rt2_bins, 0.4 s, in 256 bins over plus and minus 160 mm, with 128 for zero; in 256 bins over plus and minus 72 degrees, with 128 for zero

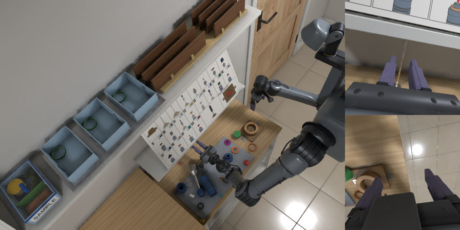R 451 -108 123, 0 0 -100, 0 -100 0, 94. L 563 351 136, 100 -3 1, -3 -100 0, 30. Base. Camera -17 803 1694, 45 -28 -85, -72 -67 -16

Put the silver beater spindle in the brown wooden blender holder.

0 128 128 128 128 128 128 0 133 126 126 128 128 129 181 128 128 128
